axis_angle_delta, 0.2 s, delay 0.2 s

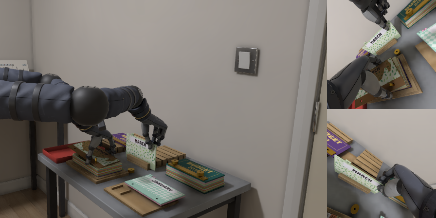R 674 -132 95, 3 4 -100, 98 19 3, 0, tips 14 41 124, 22 53 125, 5 54 125, -10 43 56, -22 42 51. L 499 -78 58, -3 14 -99, -93 -36 -3, 91, tips 15 6 124, 24 -100 125, 6 -101 126, -10 -40 61, -21 -39 55. Base. Camera 104 -1150 482, 50 84 -21, 86 -51 4

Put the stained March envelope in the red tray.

right position: 0.0 0.0 0.0; thumb: 0.2 2.0 -0.8; index: -0.2 -1.2 -0.5; middle: 0.0 -0.8 -0.4; ring: 0.0 0.0 0.0; little: 0.1 0.0 0.1
left position: 0.0 0.0 0.5; rotation: -0.94 -0.34 0.00 2.9; gripper: 7.6; thumb: 0.0 -1.8 0.2; index: -0.1 1.1 0.2; middle: 0.0 0.7 0.1; ring: 0.0 -0.1 -0.3; little: 0.0 -0.1 -0.3
